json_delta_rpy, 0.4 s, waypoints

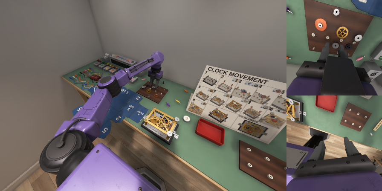R 370 -246 315, 0 0 -100, 46 -89 0, 62. L 649 275 58, -1 0 -100, 3 100 0, 33. Base. Head 32 46. Camera 118 43 539, 58 37 -72, 53 -85 0

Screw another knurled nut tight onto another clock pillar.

{"right": {"position": {"x": -0.3, "y": -0.2, "z": 0.1}}, "left": {"position": {"x": 7.7, "y": 7.9, "z": -5.7}, "rotation": {"roll": 0.2, "pitch": -0.5, "yaw": 1.0}}}
